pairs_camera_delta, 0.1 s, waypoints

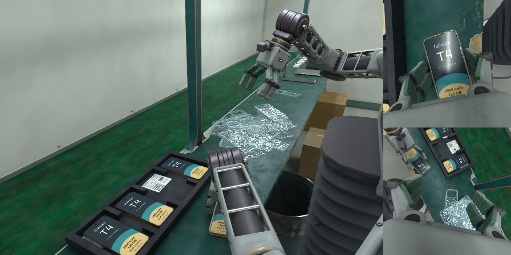R 204 -119 864, -45 86 24, -30 -40 87, 104. L 107 232 768, 13 64 76, 96 10 -25, 83. Camera 565, -2 -90 -43

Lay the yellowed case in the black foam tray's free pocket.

R: position x=+0 y=+0 z=+1 rotation rx=-0.8 ry=+0.3 rz=+0.3 | L: position x=+0 y=+0 z=+0 grip=-16
